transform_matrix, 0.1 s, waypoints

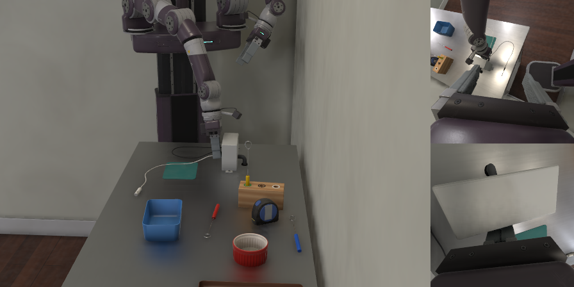R 570 30 34, 27 7 -96, 94 -24 24, 6. L 373 163 317, 25 -59 -77, -95 0 -31, 94. Base. Camera 2435 -300 817, -92 16 -36, 17 98 0
right matrix: 0.214 0.940 0.267 0.570 0.968 -0.240 0.068 0.030 0.127 0.244 -0.961 0.034; gripper: 0.006
left matrix: -0.182 -0.952 0.247 0.373 -0.811 0.003 -0.585 0.163 0.556 -0.307 -0.772 0.317; gripper: 0.094
base: 0.000 0.000 0.000

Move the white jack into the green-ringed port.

right matrix: 0.208 0.939 0.272 0.574 0.969 -0.237 0.077 0.042 0.137 0.248 -0.959 0.034; gripper: 0.000
left matrix: -0.182 -0.952 0.247 0.373 -0.809 0.002 -0.587 0.164 0.559 -0.307 -0.771 0.316
base: 0.000 0.000 0.001
